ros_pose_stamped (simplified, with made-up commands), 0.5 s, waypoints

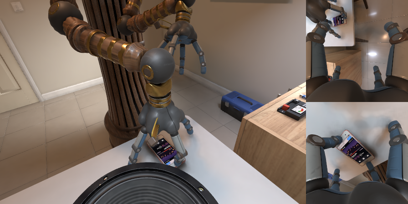R 826 -218 24, -1 1 -100, -100 -5 1, 114, tips 0 -70 178, 119 0 176, 1 63 178, -116 0 177. L 622 -17 176, 33 -42 -85, -79 -62 0, 195, tips 0 110 179, 110 0 179, 0 -110 179, -110 0 179. Camera 1152 -404 460, -74 37 -56, 50 86 -8
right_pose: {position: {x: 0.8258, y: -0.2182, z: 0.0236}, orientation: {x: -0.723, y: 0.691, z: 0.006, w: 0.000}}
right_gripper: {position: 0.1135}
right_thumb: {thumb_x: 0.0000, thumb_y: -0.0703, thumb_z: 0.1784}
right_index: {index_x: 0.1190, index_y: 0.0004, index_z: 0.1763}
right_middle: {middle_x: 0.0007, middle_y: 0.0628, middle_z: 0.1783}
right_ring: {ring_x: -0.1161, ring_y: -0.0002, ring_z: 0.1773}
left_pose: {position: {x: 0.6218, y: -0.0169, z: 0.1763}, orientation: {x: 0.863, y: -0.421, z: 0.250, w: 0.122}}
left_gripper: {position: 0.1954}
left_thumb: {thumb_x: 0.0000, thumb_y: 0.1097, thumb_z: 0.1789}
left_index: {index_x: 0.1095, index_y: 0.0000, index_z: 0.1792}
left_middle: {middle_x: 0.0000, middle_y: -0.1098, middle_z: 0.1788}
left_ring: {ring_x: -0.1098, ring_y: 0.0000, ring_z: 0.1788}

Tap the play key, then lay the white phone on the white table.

right_pose: {position: {x: 0.8217, y: -0.2190, z: 0.0221}, orientation: {x: -0.723, y: 0.690, z: 0.008, w: 0.000}}
right_gripper: {position: 0.0988}
right_thumb: {thumb_x: 0.0000, thumb_y: -0.0569, thumb_z: 0.1769}
right_index: {index_x: 0.1297, index_y: 0.0004, index_z: 0.1698}
right_middle: {middle_x: 0.0000, middle_y: 0.0432, middle_z: 0.1733}
right_ring: {ring_x: -0.1271, ring_y: -0.0002, ring_z: 0.1713}
left_pose: {position: {x: 0.6221, y: -0.0170, z: 0.1762}, orientation: {x: 0.863, y: -0.421, z: 0.250, w: 0.121}}
left_index: {index_x: 0.1094, index_y: 0.0001, index_z: 0.1793}
